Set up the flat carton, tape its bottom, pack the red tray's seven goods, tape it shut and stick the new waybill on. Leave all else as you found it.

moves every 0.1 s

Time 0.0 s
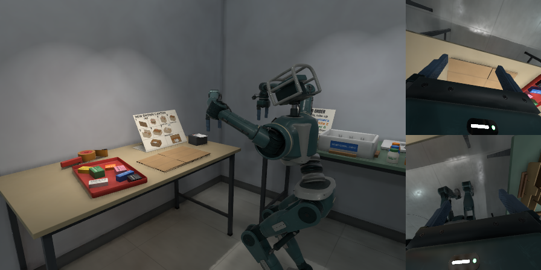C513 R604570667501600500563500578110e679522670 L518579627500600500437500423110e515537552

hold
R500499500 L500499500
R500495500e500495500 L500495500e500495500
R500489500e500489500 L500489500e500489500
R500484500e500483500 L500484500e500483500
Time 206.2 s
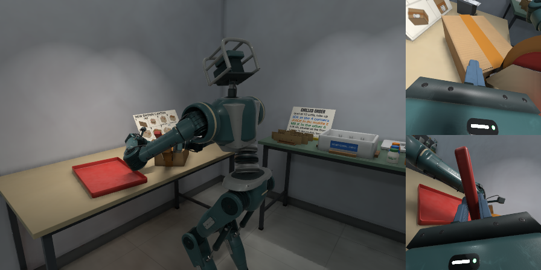C513 R438578571402482488505426568022e528592644 L430605615551543574582501443000e424584502

R501477527484501502500
R500484516490501502500
R499485503496501501500
R498480493498501501500
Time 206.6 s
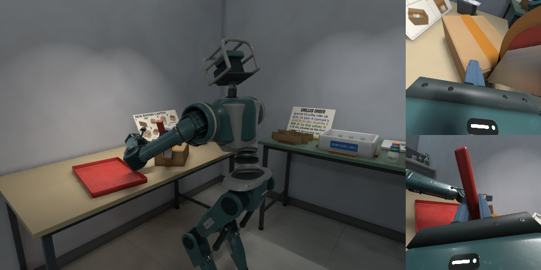C513 R439570578403478493507441580022e531592646 L430605615551543574582501443000e424584502

R498467489496500501500
R499453494494500501500
R500445504493500501500
R500445512493499501500
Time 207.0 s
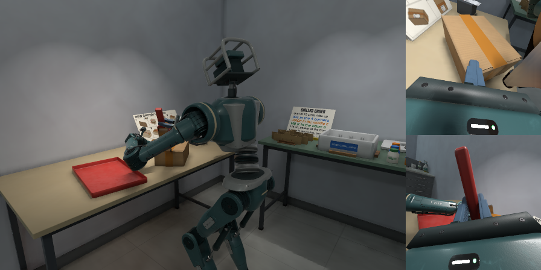C513 R439552576403476495508448585022e523586644 L430605615551543574582501443000e424584502

R499456511495499501500
R499470506 L501512499
R499485502 L501504498
L501494499
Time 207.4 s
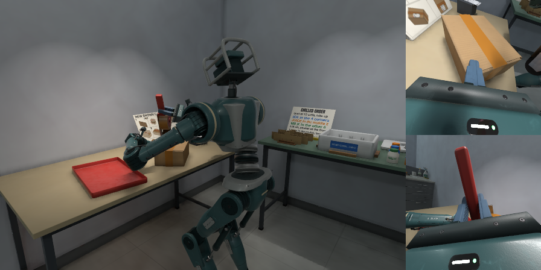C513 R439539579403476495508452588022e519579647 L430605614551544574582501443000e424583502

L501484500
R500499499500500500500 L501477501
L501485500
hold
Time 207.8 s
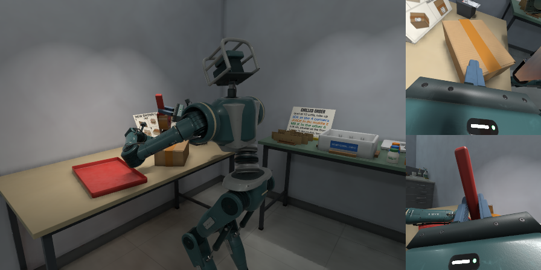C513 R439539579403476496508453588022e519579646 L430598614551546573582500442000e422580502

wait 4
R501500500
hold
hold
hold
B501501502
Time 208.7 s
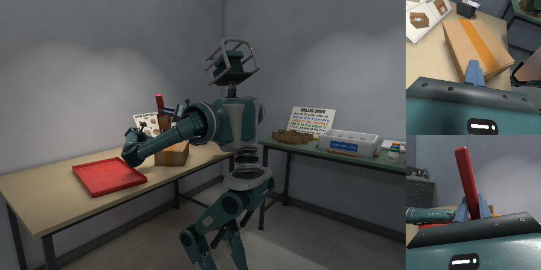C513 R439539579403476496508453588022e519579646 L430598614551546573582500442000e422580502

B503503508
B506505518
B508508528
B511511538
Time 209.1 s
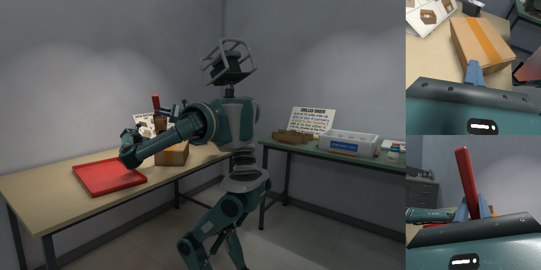C513 R433539573404476490502453588022e511579645 L422598607547546576585500448000e421580496

B513514546
B515517554
B517519560
B519521567
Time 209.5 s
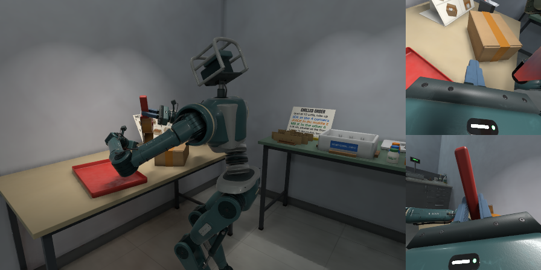C513 R420539553407476474488453587022e487579638 L403598586533546582593500462000e421580477

B521523573
B521524576
B522525579
B522525581
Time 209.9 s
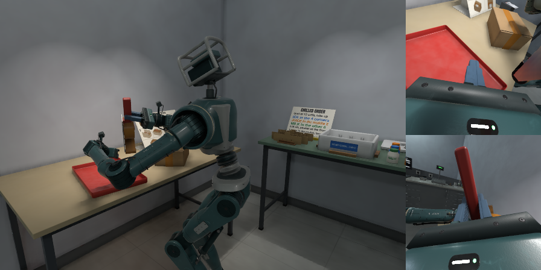C513 R407539524415476453468453582022e453579622 L383598551514546588599500485000e425580450

B523526582
B523526582
B522525581
B521524578
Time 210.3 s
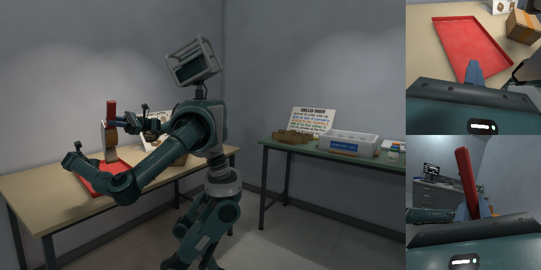C513 R401539490429476434449453572022e422579596 L372598511492546589600500509000e437580423

B520523573
B519522569
B518519563
B516517556
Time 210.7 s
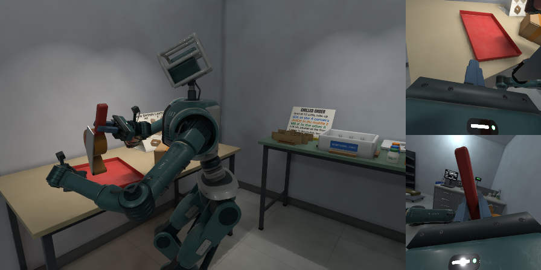C513 R403539462443476421436453561022e402579569 L370598476475546585596500529000e452580403

B514515548
B512512540
B509509531
B506506522
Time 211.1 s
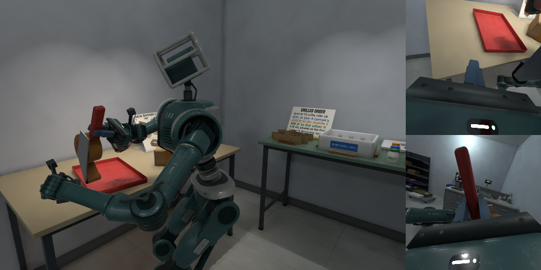C513 R406539446452476415429453553022e392579551 L371598457465546582592500539000e462580392

B503504512
B503501507
B506499513
B512498528
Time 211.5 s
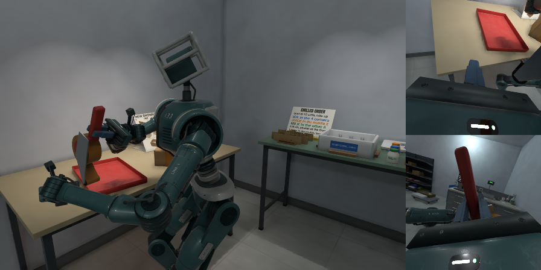C513 R407539443456476414428453550022e389579547 L372598452462546580591500542000e465580390

B519497544
B524497557
B528497566
B530497571
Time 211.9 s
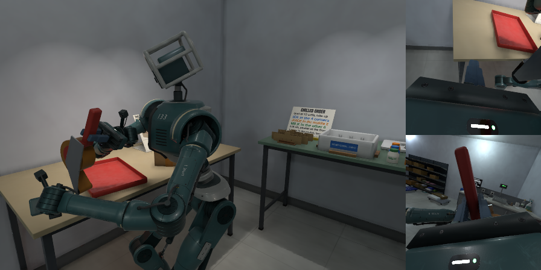C513 R410539427471476407420453537022e376579529 L374598431449546573582500557000e475580386

B531496572
B529496568
B525497560
B521498550
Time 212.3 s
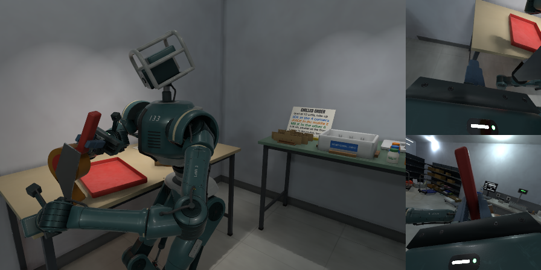C513 R416539411490476404414453521022e363579503 L380598407436546562569500572000e489580383

B515498537
B508499521
hold
hold
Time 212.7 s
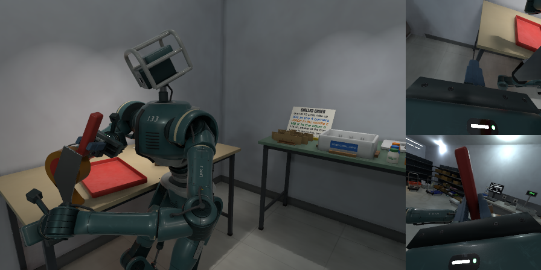C513 R419539407495476403413453516022e359579493 L383598401433546558565500576000e494580382

hold
hold
hold
R491504502500500503500
R480510505501500505500
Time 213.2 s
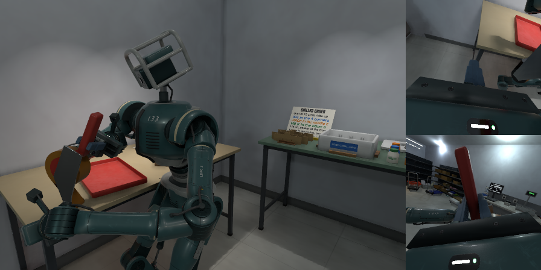C513 R418540407495476403414452516022e358579494 L383598401433546558565500576000e494580382

R464518509503500508500
R452523513504500510500
R444526516504501510500
R443527517504503509500
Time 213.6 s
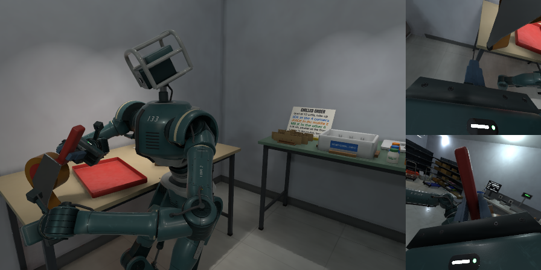C513 R399549412498480402420442514022e347576516 L383598401433546558565500576000e494580382

R442527517504506508500
R442525517504508507500e494498552
R440524517503510506500
R440524517503512506500
